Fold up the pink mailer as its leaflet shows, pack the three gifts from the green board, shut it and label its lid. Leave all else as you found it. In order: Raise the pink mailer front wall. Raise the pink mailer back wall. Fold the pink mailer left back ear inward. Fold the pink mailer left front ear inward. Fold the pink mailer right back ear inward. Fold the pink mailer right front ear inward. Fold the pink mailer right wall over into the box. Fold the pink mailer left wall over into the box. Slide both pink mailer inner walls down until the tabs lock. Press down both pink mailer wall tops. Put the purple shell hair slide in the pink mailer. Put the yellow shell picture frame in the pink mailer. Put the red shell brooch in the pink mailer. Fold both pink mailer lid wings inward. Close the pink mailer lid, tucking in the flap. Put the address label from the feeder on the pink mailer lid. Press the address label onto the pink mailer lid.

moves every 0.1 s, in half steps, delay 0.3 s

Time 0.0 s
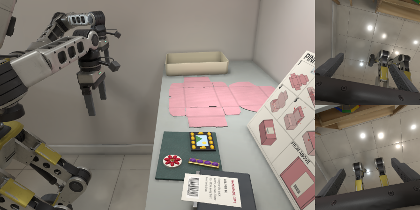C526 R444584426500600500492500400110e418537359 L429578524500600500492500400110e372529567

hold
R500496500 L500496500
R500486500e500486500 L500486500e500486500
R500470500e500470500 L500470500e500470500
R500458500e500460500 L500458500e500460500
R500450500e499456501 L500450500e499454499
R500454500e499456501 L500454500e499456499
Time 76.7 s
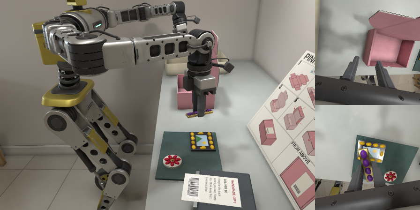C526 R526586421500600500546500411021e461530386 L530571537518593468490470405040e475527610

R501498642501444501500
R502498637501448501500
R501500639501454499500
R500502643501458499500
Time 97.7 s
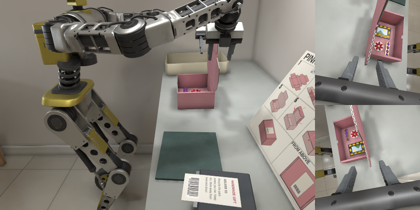C526 R551558455501588547600502494055e483527410 L555572535495582443400498506043e490535589

R501532514e497516500
R500508503501500499460e501504499 L500500500500500500460
R499500499500500500460 L500500500500500500460
R500498500500500500486 L500500500500500500471
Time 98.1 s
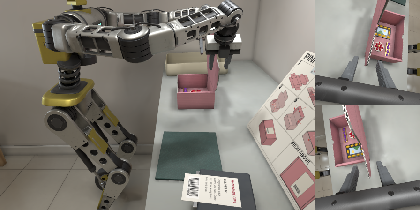C526 R551567460501588547600502494044e483531411 L555572535496582443400498506043e490534590

hold
hold
hold
hold
R492500503500526500500 L489500498500474500500
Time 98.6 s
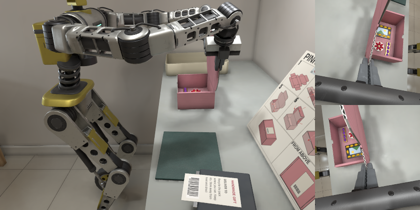C526 R551567460501588547600502494002e483531411 L555572535496582443400498506002e490535590

R483500504500554500500 L476500497501446501500e454502577
R476498508500566500500 L467500495501434501500
R478498510500572500500 L467500489501428501500
R479500514500576500500 L467500483501426501500
R480500517500576500500e486486482 L468500479501428501500
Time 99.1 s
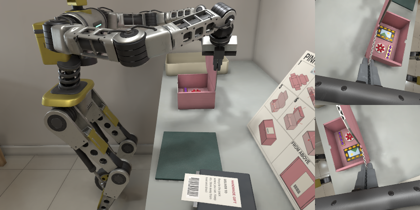C526 R548567461516589543593501463002e477533402 L551572535515582445404499473002e482535602

R483498519500574500500e498478496 L473502476501428501500
R486500522500574500500e512484514 L476502473501426501500e516506482
R488500525500576500500 L479502470501426501500
R491500524501574499500 L483504468499428499500
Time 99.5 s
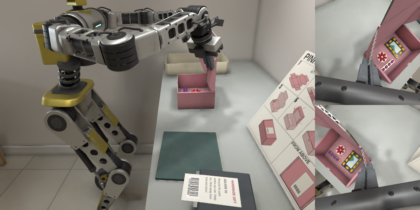C526 R544567463536589529563500423002e474530397 L545572531539582459428500431002e477533608

R488504525502568491500 L483508468497432492500
R480510522503560479500 L479516473496440480500
R468518517503546464500 L472524480496454466500
R461528510500524452500 L469534493493476454500
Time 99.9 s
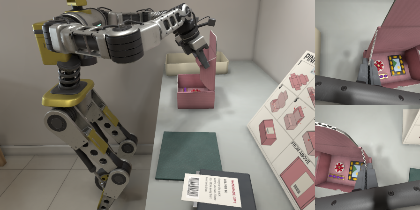C526 R541567469550587503506499400002e479529405 L541572524559580489481500402002e485535599

R458534505497506443500 L469542502496492445500
R458540502496500442500e490546493 L472546504497498443500e484558499
R463542502496498445500e493548502 L478546504499500445500e486554495
R473538500495494455500 L483540506502504453500
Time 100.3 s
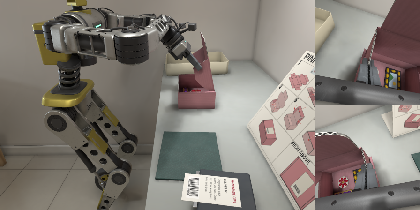C526 R534572471572569491485502401002e479535405 L535577522581559499502497400002e485545594

R480530498493492466500 L489530506507508466500
R487522496490490475500 L495522506509508476500
R491514498491492483500 L497514506508506483500
R496506499 L499508504505502491500
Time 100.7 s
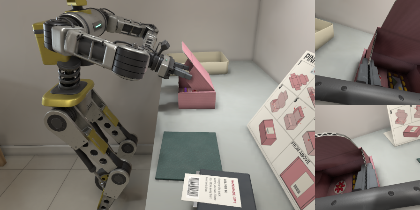C526 R527580472593536492490503401002e477545406 L530586522597524496497496400002e482554594

R499502501499498499518 L501502501
R500500500
hold
L500500500500500500500
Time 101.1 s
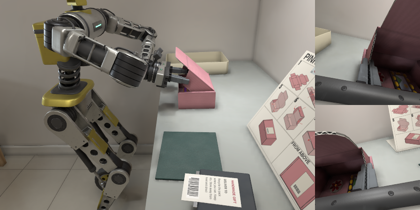C526 R525583471596526494494499400002e477547405 L529589523599514492492501400002e481556595

R490496499497494506500
R462486500487478520500e487456464
R449478491475462534500e467424435
R472480472469452540500e436400413
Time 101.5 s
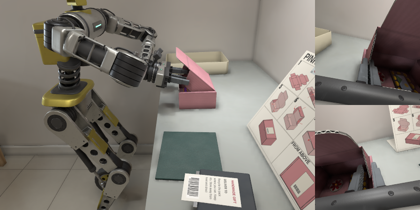C526 R524582471596527496497498400020e476546404 L529589523599514493493501400002e481556595

R495484461470452543500
R508480467472454540500
R512474478475456537504
R513466485476460535500
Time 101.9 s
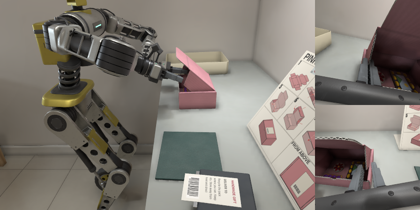C526 R518579467585551515527482405020e464527388 L529589523599514493493501400002e481556595

R517458491478464534500
R517454496478464534510e506454517
R516448503475460537500e527474527
R514442518472454540521e551472548
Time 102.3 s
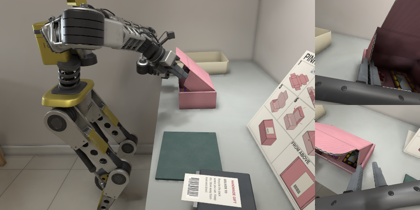C526 R521571462558577526563478425024e457510386 L529589523599514493493501400002e481556595

R514442545471450541500e572458581
R513450569472450542518
R516474590472454540500
R516500601475458534510
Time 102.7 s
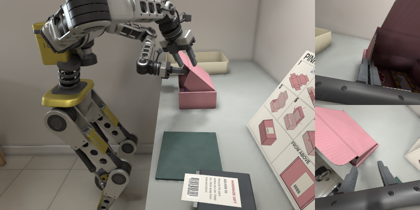C526 R525560464530592524585485450055e467503397 L529589523599514493493501400002e481556595

R512516597477462531500
R510528579481468526500
R504544544489482515500e524522578
R496558513496496504494
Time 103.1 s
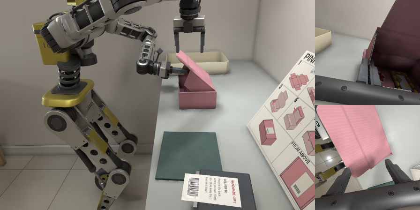C526 R528556487493600507599508486083e485502428 L529589523599514493493501400002e481556595

R489560498
R486562498500502494482
R497560497497500476500
R511554497496500456480
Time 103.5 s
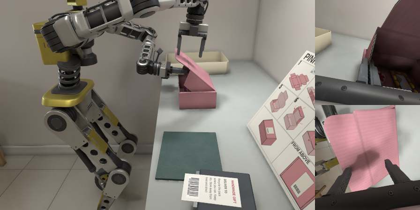C526 R527565493485599501599515494078e488507437 L529589523599514493493501400002e481556595

R521538495497502441500e486470471
R521530495496502439500e485466481
R514520496500500462500e491480492
R507512498501500487500
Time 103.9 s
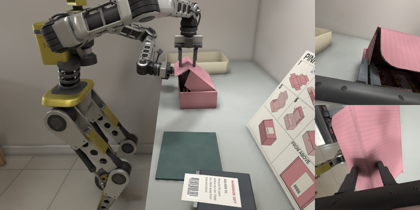C526 R527575493513599499599487494041e487505432 L529590523599514493493502400002e481556594

hold
R503508497
hold
hold
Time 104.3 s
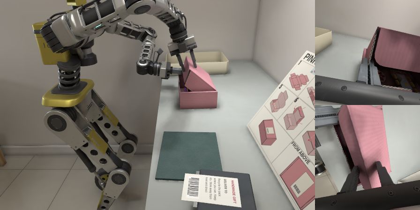C526 R529577492529596498595471494041e485501431 L529589524599514494493502400002e481556594

L499496499499502499512
hold
hold
L501504501
L496502502
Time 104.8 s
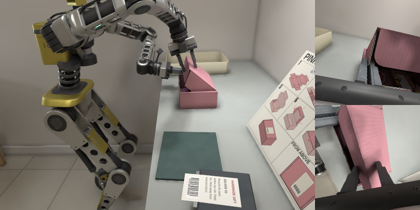C526 R529577492529596498595471494041e485502431 L529588523599514493493501400014e481556595

L478498504
L458496505e496504502
L451496507e496506502
R501508499501500496500 L457492512500498506500e494500513
